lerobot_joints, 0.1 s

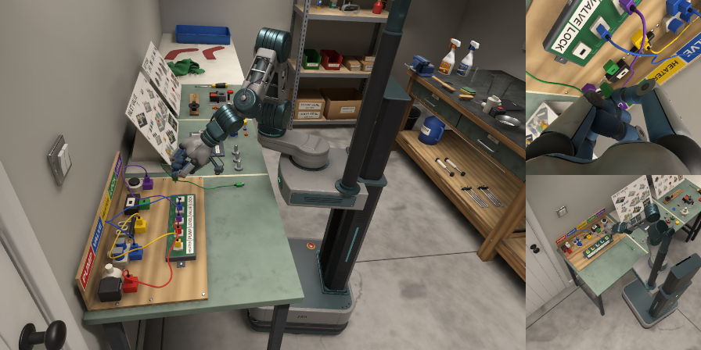R joints 21 -88 7 132 35 12 40, 536 203 158, 66 12 -74, 73 13 67, 0, tips 0 21 128, 10 0 152, 0 -19 96, -10 0 152. Torso joints 585. Base. Camera 292 1101 834, -4 -80 -59, -100 -1 8
{"j1.pos": 21.4, "j2.pos": -87.7, "j3.pos": 6.5, "j4.pos": 132.2, "j5.pos": 34.7, "j6.pos": 11.9, "j7.pos": 39.9, "grip.pos": 0, "thumb_x.pos": 0.0, "thumb_y.pos": 21.2, "thumb_z.pos": 128.3, "index_x.pos": 10.2, "index_y.pos": 0.0, "index_z.pos": 151.9, "middle_x.pos": 0.0, "middle_y.pos": -18.8, "middle_z.pos": 95.8, "ring_x.pos": -9.9, "ring_y.pos": 0.0, "ring_z.pos": 151.6, "t1.pos": 585.4, "forward.pos": 0.0, "left.pos": 0.0, "turn_left.pos": 0.0}

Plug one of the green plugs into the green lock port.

{"j1.pos": 20.8, "j2.pos": -82.2, "j3.pos": 3.6, "j4.pos": 124.0, "j5.pos": 33.8, "j6.pos": 19.1, "j7.pos": 30.6, "grip.pos": 0, "thumb_x.pos": 0.0, "thumb_y.pos": 27.9, "thumb_z.pos": 121.5, "index_x.pos": -7.5, "index_y.pos": 0.0, "index_z.pos": 140.0, "middle_x.pos": 0.0, "middle_y.pos": -23.5, "middle_z.pos": 98.6, "ring_x.pos": 7.1, "ring_y.pos": 0.0, "ring_z.pos": 139.6, "t1.pos": 585.3, "forward.pos": 0.0, "left.pos": 0.0, "turn_left.pos": 0.0}
